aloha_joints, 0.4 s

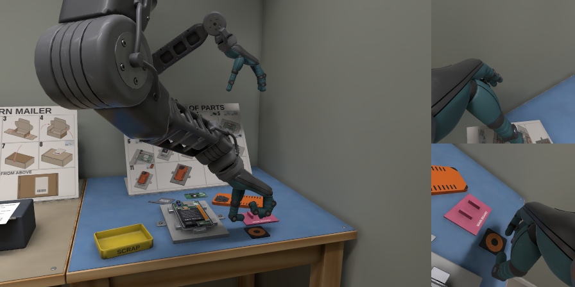R joints -19 29 -46 104 -31 -51 70, 279 -130 34, 0 0 -100, 100 -1 0, 20, tips 16 22 106, 17 72 107, 6 43 74, -10 40 66. L joints -11 19 -8 139 6 -89 20, 402 220 328, 0 0 -100, -100 0 0, 96, tips 15 12 123, 21 -106 124, 4 -106 125, -13 -107 122. Torso joints 590. Base. Camera -23 -805 368, 30 93 -20, 95 -30 1
[-0.198, 0.332, -0.143, 2.433, 0.109, -1.547, 0.342, 1.00, 0.015, 0.012, 0.123, 0.021, -0.106, 0.124, 0.004, -0.106, 0.125, -0.013, -0.107, 0.122, -0.324, 0.511, -0.798, 1.811, -0.544, -0.889, 1.219, 0.21, 0.016, 0.022, 0.106, 0.017, 0.072, 0.107, 0.006, 0.043, 0.074, -0.010, 0.040, 0.066, 0.590, 0.000, 0.000, 0.000]

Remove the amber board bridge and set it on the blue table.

[-0.196, 0.331, -0.143, 2.434, 0.108, -1.549, 0.342, 1.00, 0.015, 0.012, 0.123, 0.021, -0.106, 0.124, 0.004, -0.106, 0.125, -0.013, -0.107, 0.122, -0.454, 0.450, -0.851, 1.840, -0.778, -0.935, 1.336, 0.15, 0.017, 0.027, 0.107, 0.017, 0.066, 0.107, 0.006, 0.043, 0.074, -0.010, 0.040, 0.066, 0.589, 0.000, 0.000, 0.000]
